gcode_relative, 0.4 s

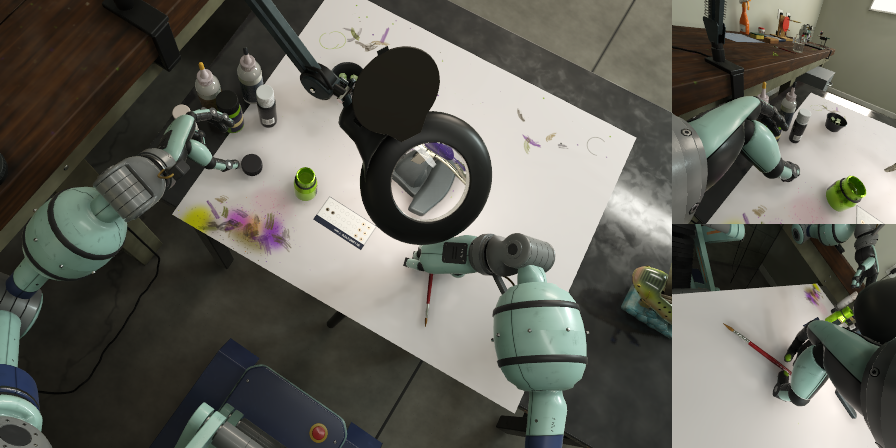R 623 -77 0, 12 4 -99, -42 91 -2, 8, tips 17 30 106, 18 64 108, 6 44 74, -10 40 66. L 577 325 113, 52 -48 -71, -67 -74 0, 57, tips 15 -11 124, 24 -83 125, 6 -83 125, -10 -40 66. Camera 311 -13 973, 28 12 -95, 55 -83 5

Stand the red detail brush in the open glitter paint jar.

T1 G91 G1 X-0.1 Y-0.1 Z-4.0 A0.0 B0.0 C0.0 S8.1
T2 G91 G1 X0.0 Y0.0 Z0.0 A0.0 B0.0 C0.0 S57.7
